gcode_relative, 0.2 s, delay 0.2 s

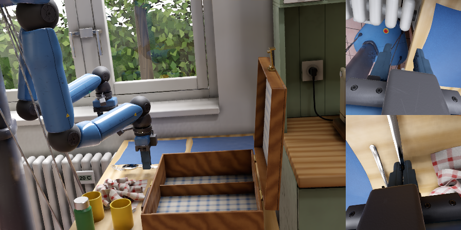R 362 -35 34, 0 0 -100, -38 -92 0, 6. L 276 295 102, 0 0 -100, 93 -38 0, 42. Base. Camera 104 -1522 659, 23 93 -28, 96 -27 -10

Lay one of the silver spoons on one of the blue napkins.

T1 G91 G1 X3.3 Y17.0 Z5.9 A0.1 B-0.3 C7.5 S0.0
